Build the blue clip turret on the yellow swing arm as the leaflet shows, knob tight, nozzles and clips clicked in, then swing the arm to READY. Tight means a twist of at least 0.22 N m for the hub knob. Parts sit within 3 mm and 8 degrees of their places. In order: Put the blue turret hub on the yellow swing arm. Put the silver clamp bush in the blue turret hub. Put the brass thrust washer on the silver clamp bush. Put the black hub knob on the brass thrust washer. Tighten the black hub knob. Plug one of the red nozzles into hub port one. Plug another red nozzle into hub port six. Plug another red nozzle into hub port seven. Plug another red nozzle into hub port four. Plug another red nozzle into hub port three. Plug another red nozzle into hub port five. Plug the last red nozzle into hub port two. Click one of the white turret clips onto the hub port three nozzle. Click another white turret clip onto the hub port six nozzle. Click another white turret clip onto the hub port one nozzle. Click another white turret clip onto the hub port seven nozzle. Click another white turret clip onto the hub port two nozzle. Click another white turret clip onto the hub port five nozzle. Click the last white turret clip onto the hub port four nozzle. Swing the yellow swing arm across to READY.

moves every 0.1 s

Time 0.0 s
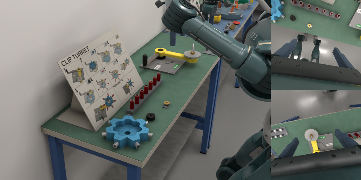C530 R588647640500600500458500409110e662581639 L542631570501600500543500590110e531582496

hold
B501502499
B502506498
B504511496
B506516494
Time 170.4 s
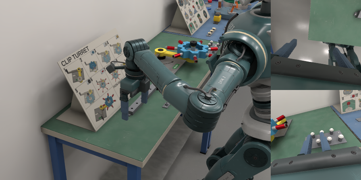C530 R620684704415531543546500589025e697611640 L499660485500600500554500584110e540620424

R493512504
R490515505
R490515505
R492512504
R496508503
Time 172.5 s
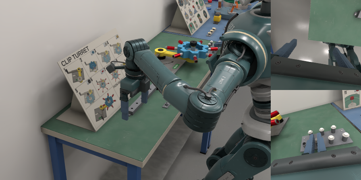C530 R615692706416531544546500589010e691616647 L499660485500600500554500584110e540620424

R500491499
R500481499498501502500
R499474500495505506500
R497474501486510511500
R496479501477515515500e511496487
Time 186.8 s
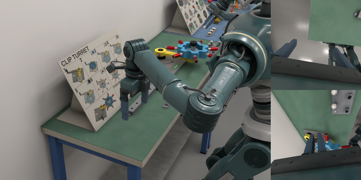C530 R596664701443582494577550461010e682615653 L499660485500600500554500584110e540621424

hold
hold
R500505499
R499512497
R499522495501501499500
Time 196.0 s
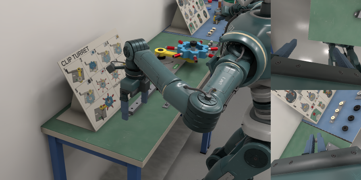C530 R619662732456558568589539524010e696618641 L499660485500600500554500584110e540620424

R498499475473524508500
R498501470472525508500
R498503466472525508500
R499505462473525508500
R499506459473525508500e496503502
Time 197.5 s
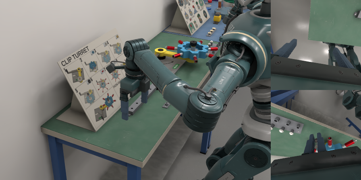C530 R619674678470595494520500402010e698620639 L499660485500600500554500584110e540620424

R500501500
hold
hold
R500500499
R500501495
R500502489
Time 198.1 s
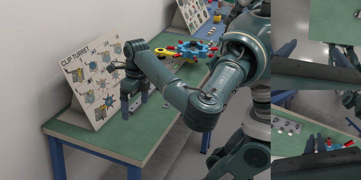C530 R619675677470595494520500402010e698620638 L499660485500600500554500584110e540620424

R499504480
R499506474
R498510478
R496513486
R496513494
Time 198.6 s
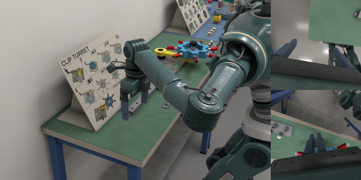C530 R618680666470595494520500402010e701619635 L499660485500600500554500584110e540620424

R496509498
R494504499
R492501499
R491500499
R490500499
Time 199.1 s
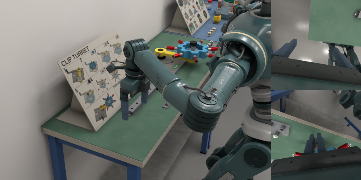C530 R614682666469595494520500402010e699619638 L499660485500600500554500584110e540620424

R491500498
R492500498
R492500498
R490500498
R491500498
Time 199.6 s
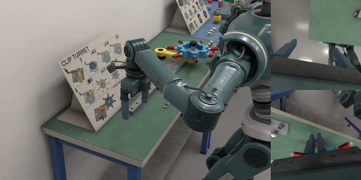C530 R612682665471595494519500402010e697618640 L500660485500600500554500584110e540620424

R492499499
R496499499e501504498
R499499500
R501499500
R502500501
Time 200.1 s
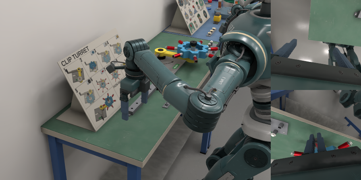C530 R612682665470595494520500402010e698619639 L499660485500600500553500585110e540620424

R502500501
hold
hold
R502500500500500500515
hold
hold
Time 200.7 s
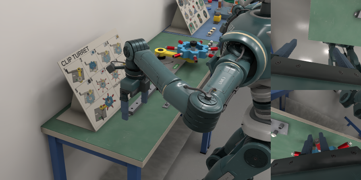C530 R613682665469595493520500402024e698619639 L499660485500600500554500584110e540620424

hold
R500499500
R502497501
R505492501
R510485502
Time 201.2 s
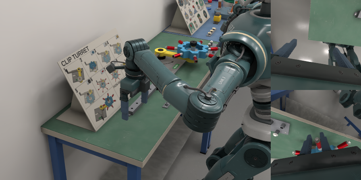C530 R615679666469595493520500402025e699619638 L499660485500600500554500584110e540620424

R510479501
R505473500
R501474500e499503500
R499480500e500503501
R499488500e498502502
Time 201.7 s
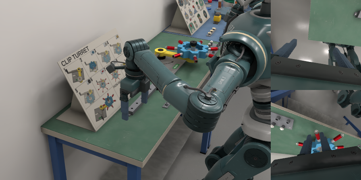C530 R617667666469595494520500402025e701620635 L499660485500600500554500584110e540620424

hold
hold
hold
hold
B500499500
B501494500
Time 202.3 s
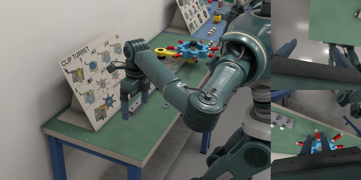C530 R617666666469595494520500402025e701620636 L499660485500600500554500584110e540620424

B502486500
B502479500
B503474500
B504470499
B504468499
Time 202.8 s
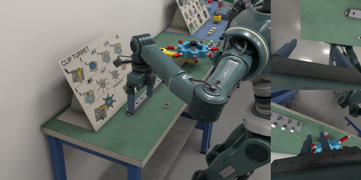C530 R623666678470595494520500402025e706620646 L505660498500600500554500584110e545620435

B504467500
B503469500
B503472499
B503476499
B503481500
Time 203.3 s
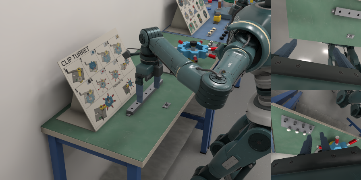C530 R630667693469595494520500402025e713620661 L512660512500600500554500584110e552620450

B501488500
hold
hold
hold
hold
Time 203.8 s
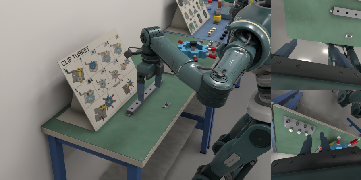C530 R631666694469595494520500402025e715620664 L513660514500600500554500584110e553620452

hold
hold
hold
R497497502501500501500
R493495504503498502500
R488502507507491504500
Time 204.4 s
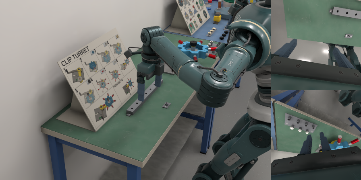C530 R629665696467594496523504403025e714620664 L513660514500600500554500584110e553620453

R486511509513483506500
R487513509519478508500
R490509507524476510500
R491507507527474509500e513506482
R492507507528474508500e510508483
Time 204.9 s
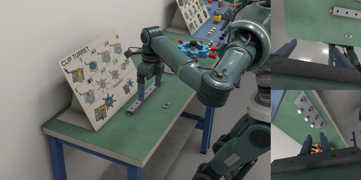C530 R622671700450585515557545431025e717622660 L513660514500600500554500584110e553620453

R492507507528474506500e510507484
R492507506528475505500
R492507505529475503500
R492507504529476502500
R493506504528477501500
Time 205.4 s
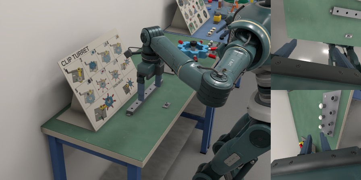C530 R617675702433568528570571496025e721623654 L513660514500600500554500584110e553620453

R494506504528478501500
R494506504526480500500e501500499
R494506503525482500500
R495504503523484500500
R496504502520486500500
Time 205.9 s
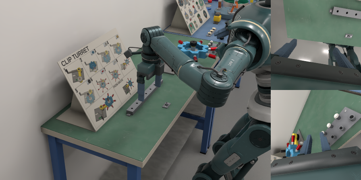C530 R614677704421553531561561551025e720622655 L513660514500600500554500584110e553620453

R497503501517488499500e496490508
R497503501515490499500e500507500 Le501500500
R498503501514491500500
R498503501514490500500
R496503500516489500500
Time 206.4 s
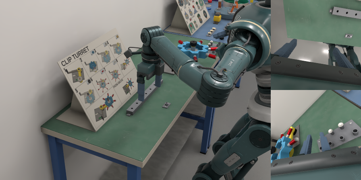C530 R612679705415544529548542577025e721630653 L513660514500600500554500584110e553620453

R495504500519488500500
R494505499521486500500
R494506499521486500500
R494507499521487500500e488534488
R495507500519488500500e490521496
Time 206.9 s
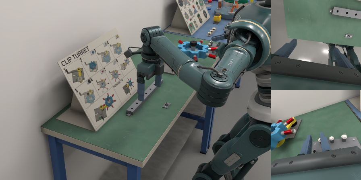C530 R609682705408532523527509596025e717653643 L513660514500600500554500584110e553620453

R496506500513491500500e494510501
R497506500507495499500e496504504
Re499500503
R499501500
hold
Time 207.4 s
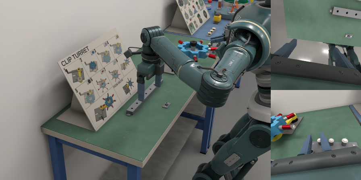C530 R608684705407531520521500598025e715656644 L513660514500600500554500584110e553620453

hold
hold
R501500501e504487507
Re507476514
Re506474516
R500500501e504476515
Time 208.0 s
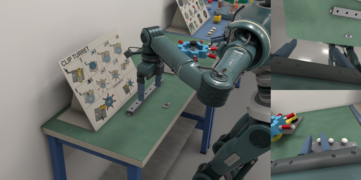C530 R608684705407531519521500598025e717648649 L513660514500600500554500584110e553620453

R500499501e503478513
Re502481511
Re501483510
R500500500501500500500e500484510
Re499486509
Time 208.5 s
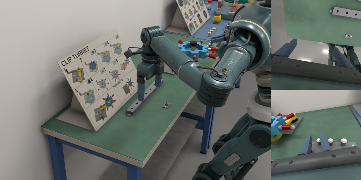C530 R608684705407531520521500598025e717638655 L513660514500600500554500584110e554620452

Re499485509
R501499501e498486509
Re498485509
Re497486509
Re496488509
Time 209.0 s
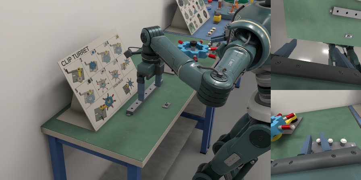C530 R608684705407531519520500598025e716630660 L513660514500600500554500584110e554620452

Re496487509
Re494485511
R500500501e494484511
R500500501e494486510
Re493484511
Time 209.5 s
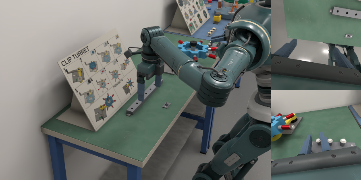C530 R608684705407531519520500598025e713622666 L513660514500600500554500584110e554620452

Re494488509
hold
hold
hold
hold
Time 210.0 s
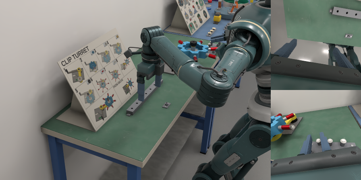C530 R608684705407531519520501598025e711619668 L513660514500600500554500584110e553620453

R497505504
R494510506
R491513506
R490514504501500499500
R492511502
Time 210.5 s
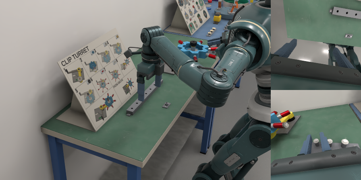C530 R604690707407531519520500598025e707622673 L513660514500600500554500584110e553620453

R495507501
R498503500
hold
R500500500
R500500500500500500475
hold
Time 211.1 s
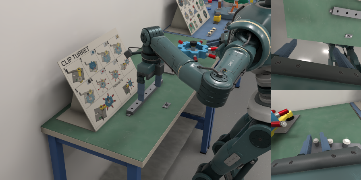C530 R604691707407531519520500598022e705622674 L513660514500600500554500584110e553620453

hold
hold
hold
hold
hold
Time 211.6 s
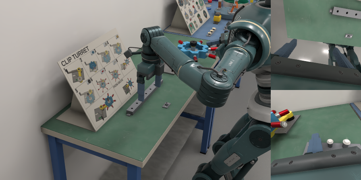C530 R603691707407531519520500598000e705622674 L513660514500600500554500584110e553620453

hold
R500502500500501500524
hold
hold
hold
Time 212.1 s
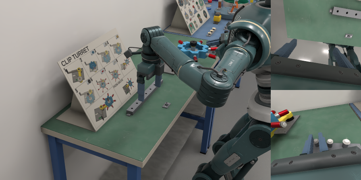C530 R603691707407530520521500598021e705623674 L513660514500600500554500584110e553620453

hold
hold
R500499500
R503496499
R506492498
R509486497
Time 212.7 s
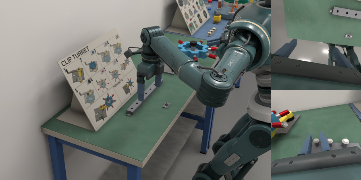C530 R605689707407531520521500598024e707622672 L513660514500600500554500584110e553620453

R512483497
R511485498
R507490499
R503495500
hold
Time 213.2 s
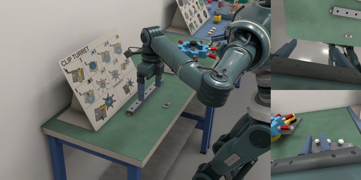C530 R609683706407531520521500598024e712618667 L513660514500600500554500584110e553620453

hold
hold
R495507498
R491514497
R488517499
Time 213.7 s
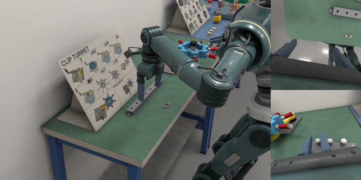C530 R607687705407531520521500598024e710620669 L513660514500600500554500584110e553620453

R488517502
R491513502
R494509502
hold
hold
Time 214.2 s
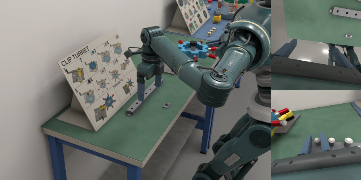C530 R603692706407531520521500598024e705623674 L513660514500600500554500584110e553620453

R500500499
R500500499500500500476
R500500500
hold
hold
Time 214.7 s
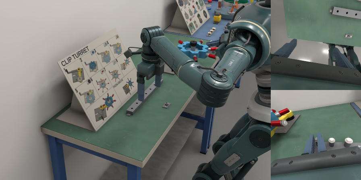C530 R603692706407530520521499598010e705623674 L513660514500600500554500584110e553620453

hold
hold
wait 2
R500497499
R499492499
R498480499499500501500
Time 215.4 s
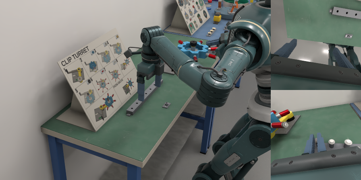C530 R603689706407531520521500598010e706623673 L513660514500600500554500584110e553620453

R495470499497502502500
R484468497490506497500
R474471495484508492500
R472477495483507487500e489488512 Le499500500
R472482495483506484500e478482522 Le499500500
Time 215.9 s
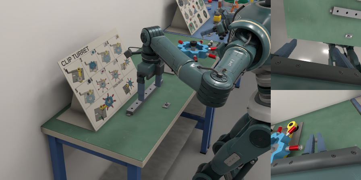C530 R592674704415548521533517593010e707620672 L513660514500600500554500584110e553620453

R470487492483506482500
R468486491484505481500
R466486490484505479500
R466488490482507477500
R468490489480510476500
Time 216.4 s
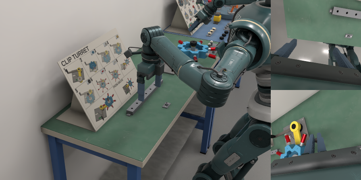C530 R575668698444582508553528580010e684618688 L513660514500600500554500584110e553620453

R471492488478511475500
R476494488475512476500
R480497489473513477500
R483501490474513480500
R485505490475512482500
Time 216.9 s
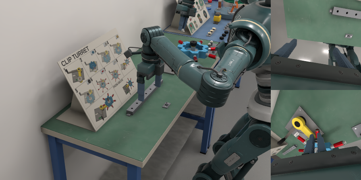C530 R563666692482595474582529550010e650617695 L513660514500600500554500584110e553620453

R490509493482509487500
R495511496490505492500
R499507499
hold
R500501501500500500500
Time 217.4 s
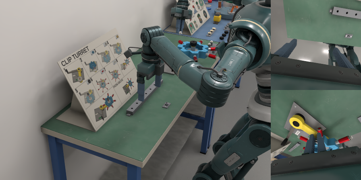C530 R561669691490592462588526540010e639619693 L513660514500600500554500584110e553620453

hold
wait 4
R501500501
hold
hold
hold
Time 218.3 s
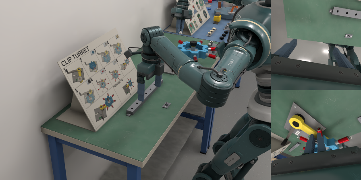C530 R561670691490592462588526540010e639619693 L513660514500600500554500584110e553620453

R497506506501501500500
R494514513
R493522515502501501500
R494526513
R498521507
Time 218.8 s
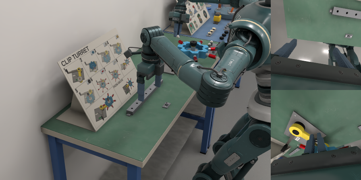C530 R558678696489592464588526540010e636622693 L513660514500600500554500584110e553620453

R500515500
R502507495501500500500
R504502492
R504500491
R504500491
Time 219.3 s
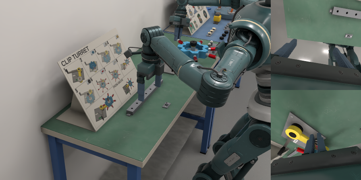C530 R559682694489593464588526540010e638624693 L513660514500600500554500584110e553620453

R503500492
R503500492
R503500492
R504500490
R504500490
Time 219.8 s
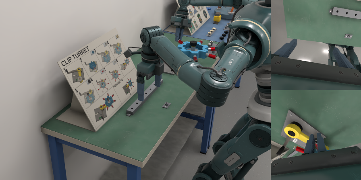C530 R560682692487593466588526539010e641624694 L513660514500600500554500584110e553620453

hold
R502500494
R501500497
R500500499
R500500500
